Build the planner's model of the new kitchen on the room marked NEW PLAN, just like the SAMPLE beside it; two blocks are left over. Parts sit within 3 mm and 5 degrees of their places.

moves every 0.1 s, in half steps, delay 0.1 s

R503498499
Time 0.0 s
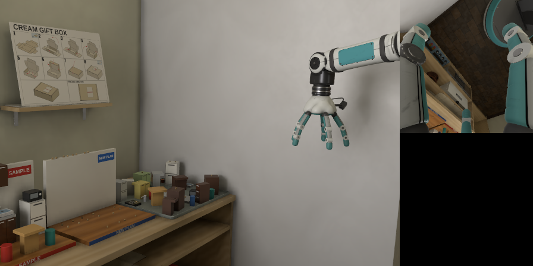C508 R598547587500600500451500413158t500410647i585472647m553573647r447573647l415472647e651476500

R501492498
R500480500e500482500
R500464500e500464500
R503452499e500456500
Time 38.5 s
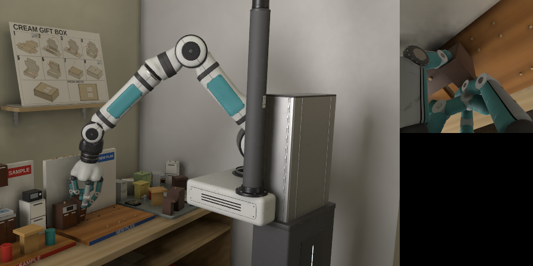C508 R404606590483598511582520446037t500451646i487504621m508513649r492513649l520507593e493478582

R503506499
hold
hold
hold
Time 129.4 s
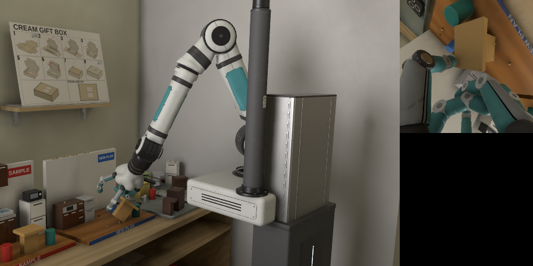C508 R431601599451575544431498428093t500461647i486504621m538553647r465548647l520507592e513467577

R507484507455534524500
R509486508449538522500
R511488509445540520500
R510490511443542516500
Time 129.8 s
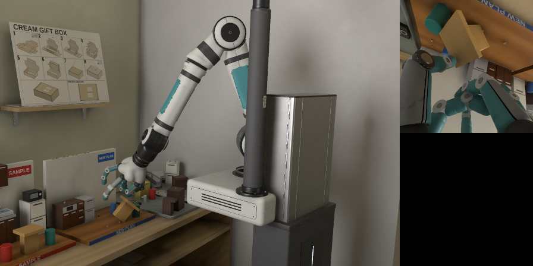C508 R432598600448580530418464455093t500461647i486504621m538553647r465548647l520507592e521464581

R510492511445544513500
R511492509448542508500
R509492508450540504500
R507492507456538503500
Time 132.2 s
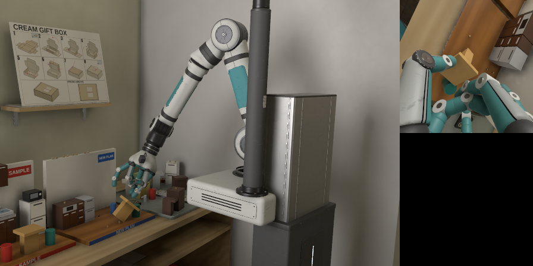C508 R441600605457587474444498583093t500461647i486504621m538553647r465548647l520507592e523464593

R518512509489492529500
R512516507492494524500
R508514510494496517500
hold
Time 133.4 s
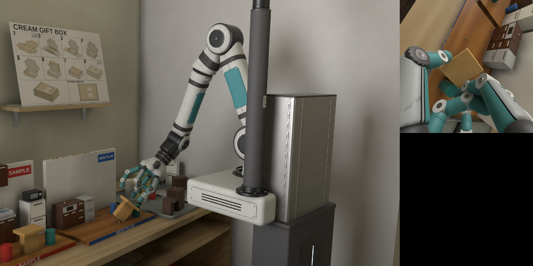C508 R444603607442573465441492580082t500451647i486504621m530541647r473538647l520507592e519467601

Rm495493500
hold
hold
hold
R491508492
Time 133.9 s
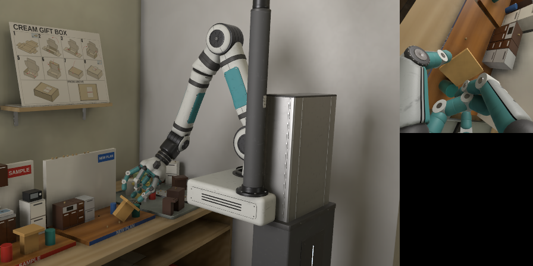C508 R444603607442573465441492580071t500451647i486504621m524533647r476533647l520507592e519467601

R479518485501498498500
R480520487
R490518494
R498514496
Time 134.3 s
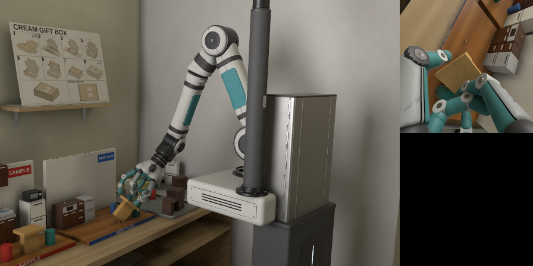C508 R440606605443574465440492580071t500451647i486504621m524533647r476533647l520507592e515469602

R501510498
hold
hold
hold
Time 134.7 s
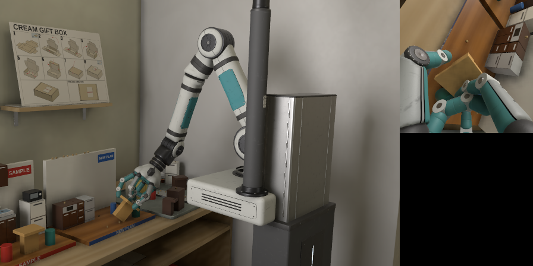C508 R440609605443574465440492580071t500451647i486504621m524533647r476533647l520507592e512470603

hold
Rt500511500m494492500r506492500
Rt500512500m495493500r506493500
Rm495493500r506493500
Rm496494500r504495500
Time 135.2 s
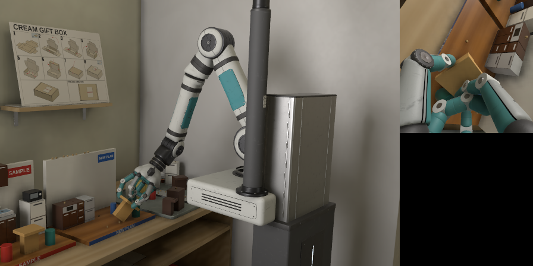C508 R440608605443574465440492580056t500460647i486504621m520528647r480528647l520507592e512470603

Rt500506499m494492499r506491499
Rt500510498m494492499r506490498
Rt500514496m493490497r507489496
Rt500518494m493489496r507487494
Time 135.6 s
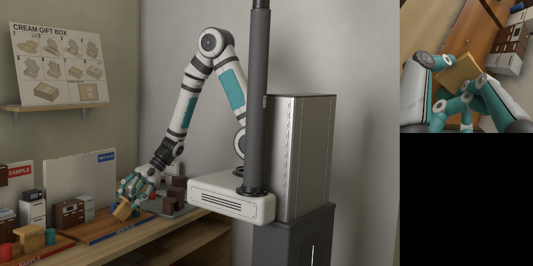C508 R440608605443574465440492580052t500460648i486504621m517525648r482525648l520507592e512470603

Rt500520492m493487494r506487494
Rt500522491m495487495
hold
hold
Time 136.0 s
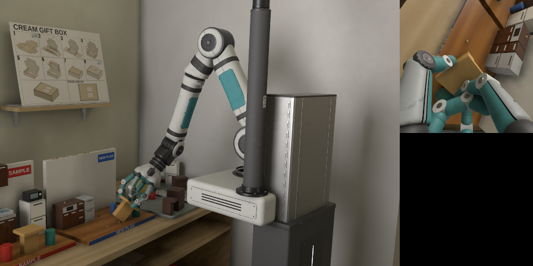C508 R440608605443574465440492580051t500461647i486504621m517525648r483526648l520507592e512470603

R502482501t500504499m500496497r501495497
R499466502t500505499m502495497r501494497
R495460497501490491500t500507498m502494497r500492496
R490464494502482478500t500511497m501492496r501490495
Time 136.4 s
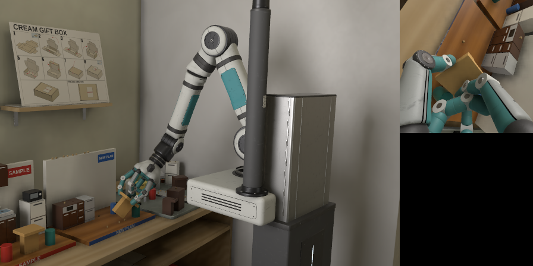C508 R439603604446575463438493578052t500460648i486504621m518525647r483525647l520507592e516468600

R486474492509478470500t500514496m499490497r502488496
R485484491517476466500t500517495m498489497r503487496
R483490489524478465500
R484498488530480467500
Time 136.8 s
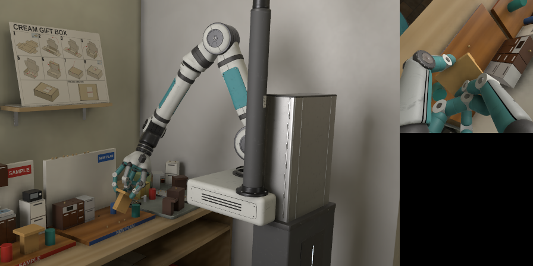C508 R436600602468588464427501568051t500460648i486504621m518524646r483524646l520507592e516467597

R487504487536482468500
R489510488541484471500t500505498m498499500r501498500
R489512491541486479500t500508497m497498500r501497500
R493516493535490486500t500512496m496497500r502496500
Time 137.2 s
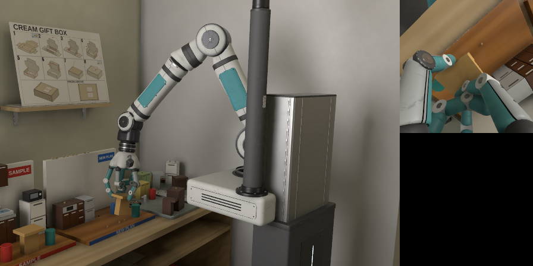C508 R433602600493599487419502558052t500459648i486504621m518525647r482525647l520507592e510469591

R498520496521496492500t500515494m496494498r503493498
R503516499509498496500t500517494m496490497r504490497
R502506501t500518493m497487495r505486495
hold
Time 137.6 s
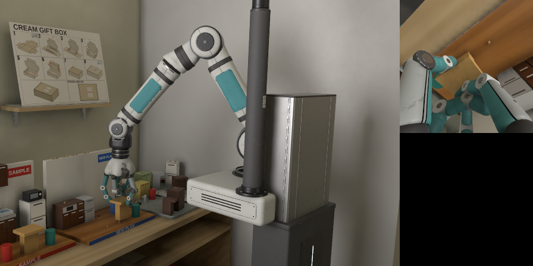C508 R433606600499600501416499555052t500462647i486504621m516527648r482527648l520507592e505471588

hold
hold
R504500500502502501500
R506502499504502500500
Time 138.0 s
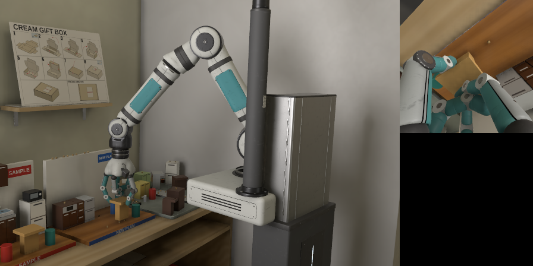C508 R433606600499600501417498555051t500462647i486504621m517526648r482526648l520507592e505471588

R506502499
R503502499502500501500
R503504499502500501500
R504504500
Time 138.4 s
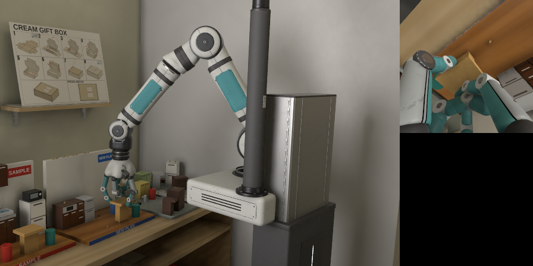C508 R433607600498600503417497556051t500462647i486504621m517526648r482526648l520507592e505471588

R504504500
R503502499
hold
hold
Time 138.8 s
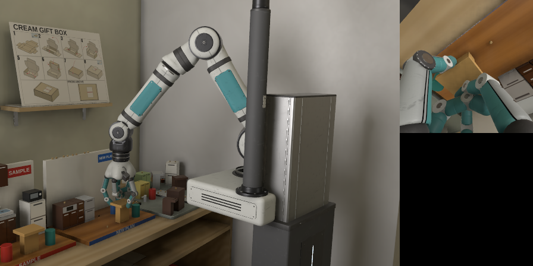C508 R433608600498600504417497556051t500462647i486504621m517526648r482526648l520507592e504471588

R502498501
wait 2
R503500499
hold
R503500499
R502500501
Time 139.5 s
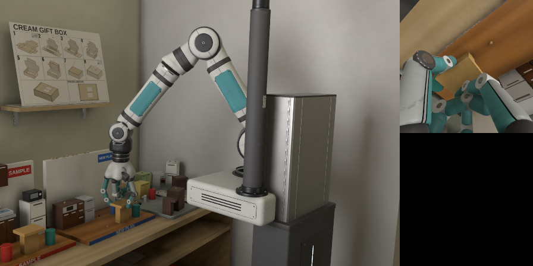C508 R433608600498600504417497556051t500462647i486504621m517526648r482526648l520507592e503472588

hold
hold
R503498499
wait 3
Rt500486500m505507500r495507500
Rt500483499m505506499r495506499
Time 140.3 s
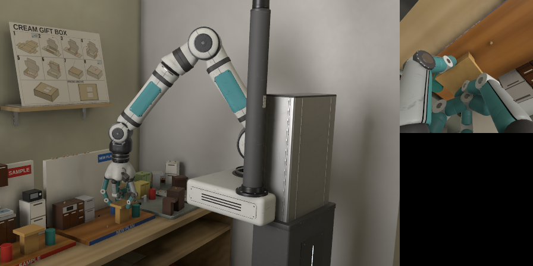C508 R433609600498600504417497556052t500462647i486504621m517526648r482526648l520507592e503472588

Rt500483499
Rt500492500m505506500r495506500
Rt500503501m503503500r497503500
Rt500507501m502501500r499501500
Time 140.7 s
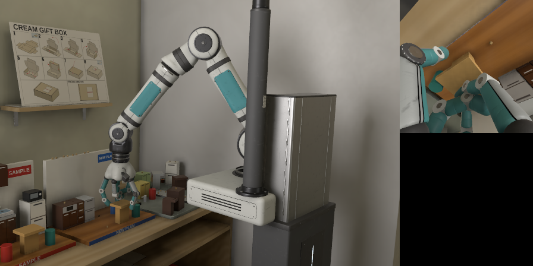C508 R433609600498600504417497556075t500446646i486504621m523534647r476534648l520507592e503472588

Rt500507500
Rt500504500r500499499
hold
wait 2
R504482500
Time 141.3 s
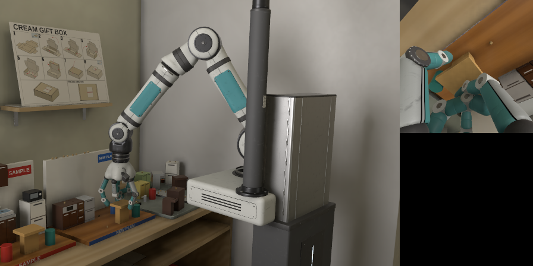C508 R433609600498600504417497556070t500453647i486504621m524534647r476533647l520507592e503472588

R503468502500502500500
R509462508500512500500
R516466517499526502500
R525476527499540502500
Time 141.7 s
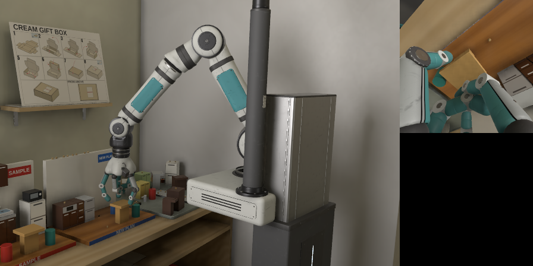C508 R434603601498600504421497561070t500453647i486504621m524534647r476533647l520507592e509469588

R536484537499552502500
R543490541497562501500
R545492542497570501500
R543494541499572502500
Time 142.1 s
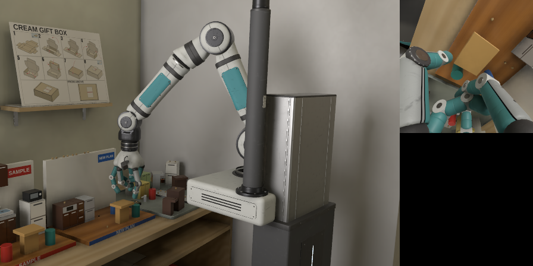C508 R441600609499600502452497588070t500453647i486504621m524534647r476533647l520507592e515466590

R541494540499572502500
R541494537499574502500
R539492536499574502500
R537494535500572500500
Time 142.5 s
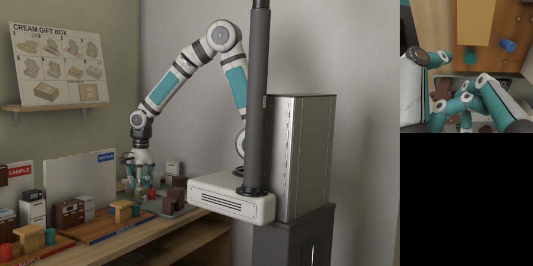C508 R449599616499600502499498600070t500453647i486504621m524534647r476533647l520507592e519465591

R537494535498572499500
R538496533497574501500
R538494533499574502500
R538494533500572500500
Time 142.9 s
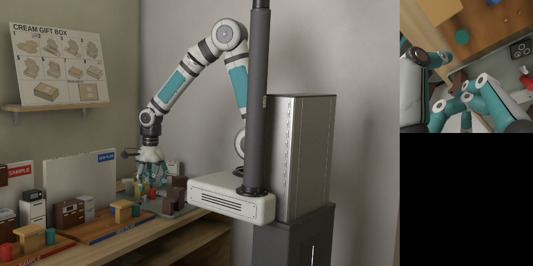C508 R457598624499600501552500585070t500453647i486504621m524534647r476533647l520507592e523464592

R538496533500572500500
R539496536500574500500
R541494537500574500500
R545496537498574499500
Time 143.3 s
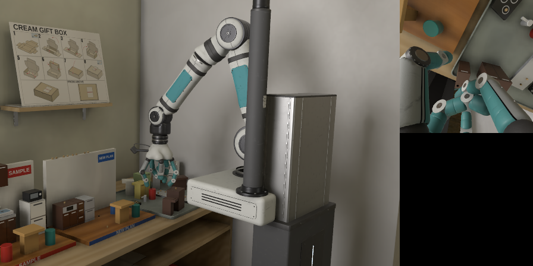C508 R465597631499600501589500545070t500453647i486504621m524534647r476533647l520507592e527463593

R547496538498572499500
R546498540500568500500
R545500537500562500500
R541504533500550500500
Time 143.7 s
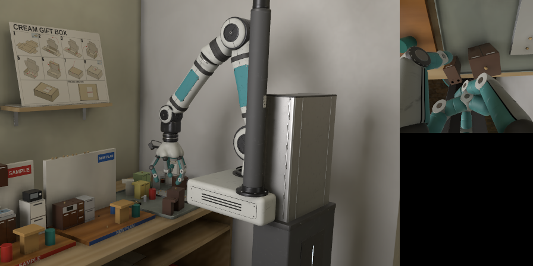C508 R475597640500600500599500487070t500453647i486504621m524534647r476533647l520507592e532462594

R535510527501536498500
R523518516501520498500
R512522507
R505514503500502500500
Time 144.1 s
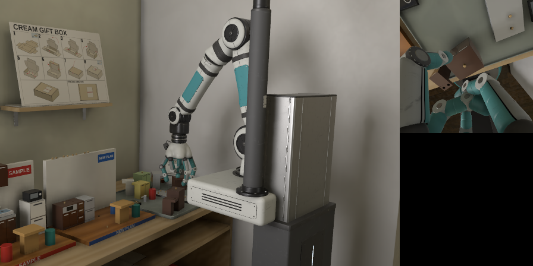C508 R481600645500600500593500464070t500453647i486504621m524534647r476533647l520507592e531463597

R504504500
hold
hold
Rt500496500m498496500r502497500
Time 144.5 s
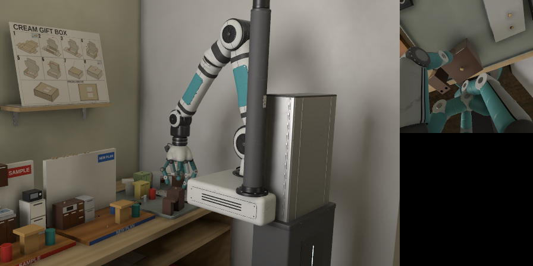C508 R482601645500600500593500464070t500453647i486504621m524534647r476533647l520507592e530463597

hold
hold
hold
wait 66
R500514500502498501500
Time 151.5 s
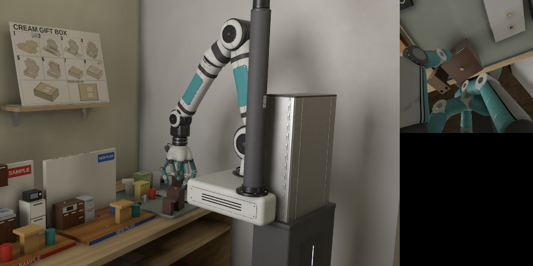C508 R482601645500600500593500464067t500449647i486504621m522530647r478530647l520507592e530463597

R500526500
R500530500500498500500
R500528500
R501522498
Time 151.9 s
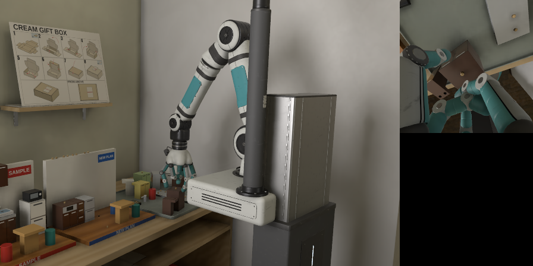C508 R482606645500600500594500465067t500449647i486504621m522530647r478530647l520507592e527464600

R503516499
hold
hold
hold
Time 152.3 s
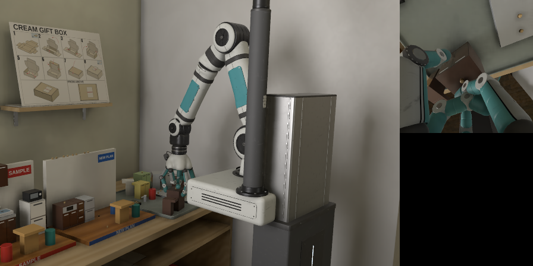C508 R481610645500600500594500465067t500449647i486504621m522530647r478530647l520507592e525465602

Rt500512500m495493500r504494501
hold
Rm495493500r505493501
Rt500505499m496494499r505493499
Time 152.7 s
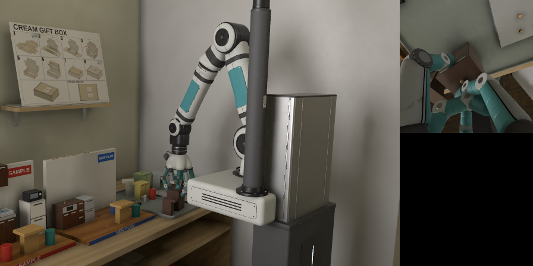C508 R481610645500600500594500465052t500459647i486504621m518524647r482525648l520507592e525465602

R503500499t500508499m495492499
Rt500511497m494491498r505493498
Rt500514496m494491498r507491497
Rt500516494m493489495r508489495
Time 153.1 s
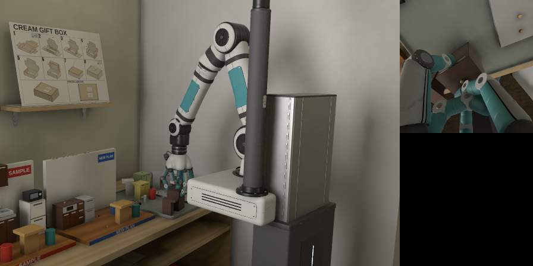C508 R481610645500600500594500465048t500459647i486504621m515523648r484523648l520507592e525465602

Rt500519493m493487494r508488494
Rt500521492m495487494r507487494
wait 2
R503484499
R500466500500498500500
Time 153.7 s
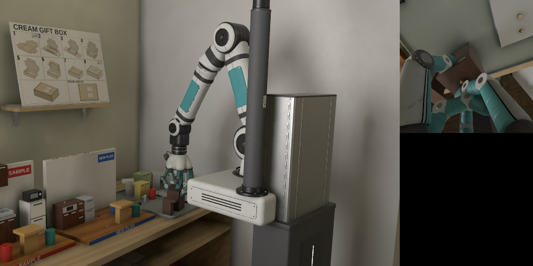C508 R482610645500600500594500465046t500460647i486504621m515523648r486522648l520507592e525465602

R488456500501486503500
R475454499501474503500
R456460491503458502500
R440470486503444502500
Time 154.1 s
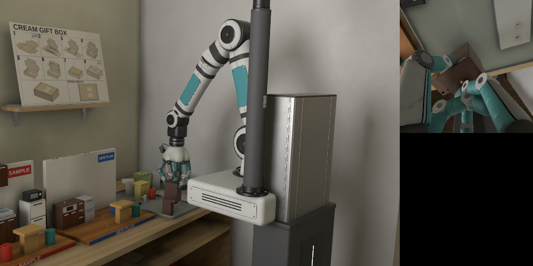C508 R477601645499600501598501478046t500460647i486504621m515523648r486523648l520507592e529464598

R433478482504436505500
R433480479504430505500
R437480477505426503500
R439482476507426504500
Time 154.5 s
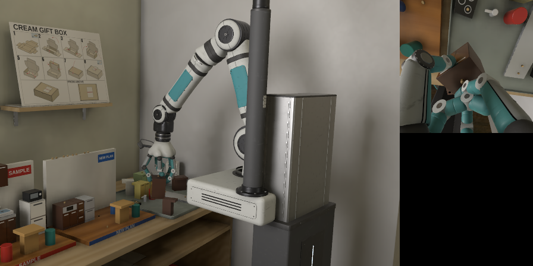C508 R461596640496600503594503535046t500460647i486504621m515523648r486523648l520507592e525464596

R443484479507426504500
R445484478508426503500
R447486476508426503500
R448488475508428503500
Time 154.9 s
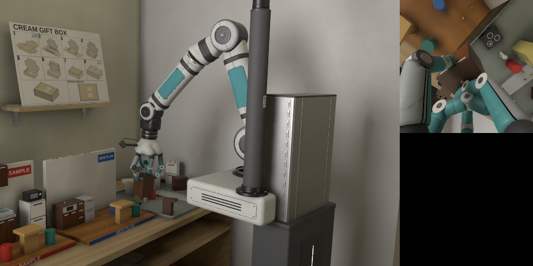C508 R449593636492600506566501575046t500460647i486504621m515523648r486523648l520507592e523465595

R449490473511428502500
R450490471512426500500
R451492469512426500500
R450494467512428500500
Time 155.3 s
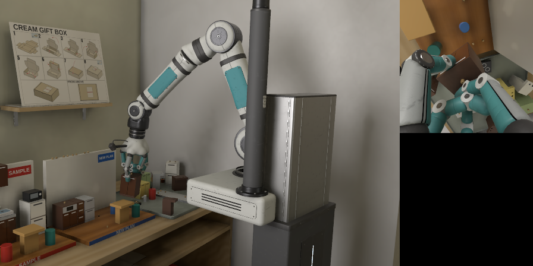C508 R436592629488599508509493599046t500460647i486504621m515523648r486523648l520507592e517466593

R449496464513428498500
R450498459513426498500
R446500457514428500500
R445504459514430500500
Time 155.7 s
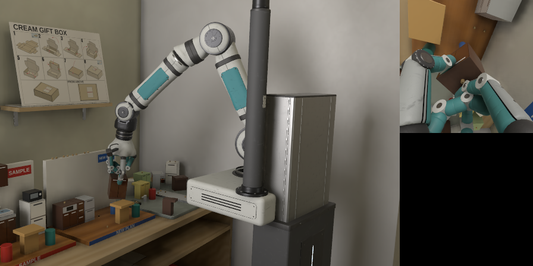C508 R425592622485598510462485591046t500460647i486504621m515523648r486523648l520507592e513467592

R448514463513438498500
R452520470511448497500
R463526480510458499500
R477530488507468500500
